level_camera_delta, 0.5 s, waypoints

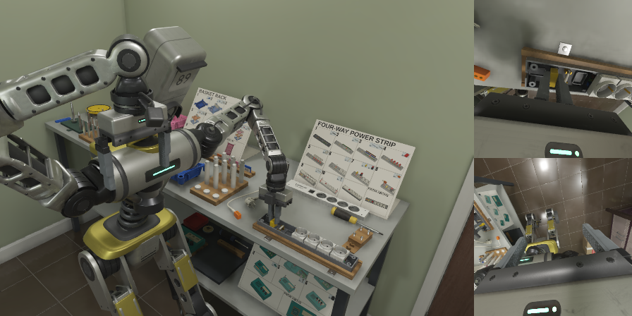R -166 322 569, 0 100 0, -64 0 -77, 110. L 174 749 1015, 5 99 -13, 78 -12 -62, 13. Base. Camera 793, 2 45 89, 100 -5 0

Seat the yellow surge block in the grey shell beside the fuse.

R500500500 L501506495515500505487 B500500500
